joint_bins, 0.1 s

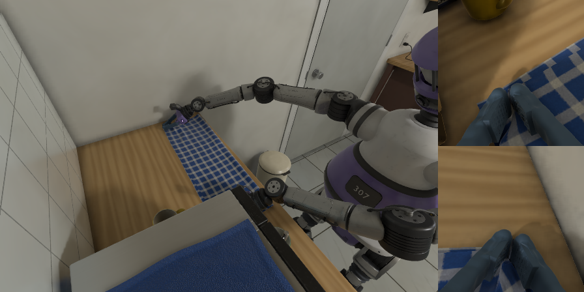R joints 79 65 -101 39 -54 19 -26, 628 -770 20, 79 -27 -55, -33 -94 0, 2. L joints 91 -14 -115 61 -136 48 87, 630 -178 21, 76 -27 -59, -34 -94 0, 2. Torso joints 226. Camera 864 162 744, -38 -63 -68, -87 50 2

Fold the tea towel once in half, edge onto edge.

126 123 132 119 131 131 123 0 127 128 128 125 129 127 126 0 128
